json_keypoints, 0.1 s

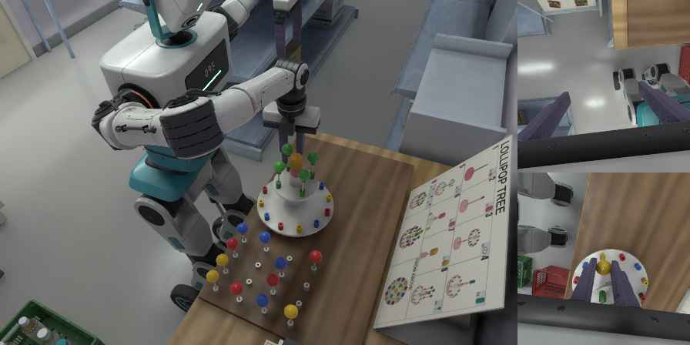R 383 -39 133, 2 0 -100, 100 8 2, 27. L 250 299 259, 0 0 -100, 0 -100 0, 128. Base. Camera 612 -690 823, -31 61 -73, 92 40 -6
{"right": {"points": [380.1, -38.8, 252.8, 359.3, -40.4, 132.3, 405.7, -36.7, 133.3]}, "left": {"points": [250.2, 299.5, 378.8, 250.2, 225.5, 258.8, 250.1, 373.5, 258.7]}, "base": [0.0, 0.0, 0.000]}

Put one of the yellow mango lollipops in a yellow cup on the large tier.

{"right": {"points": [380.0, -38.9, 252.6, 351.7, -40.9, 132.0, 413.1, -36.1, 133.2]}, "left": {"points": [250.1, 299.5, 378.8, 250.2, 225.5, 258.8, 250.0, 373.5, 258.7]}, "base": [-0.2, 0.0, 0.000]}
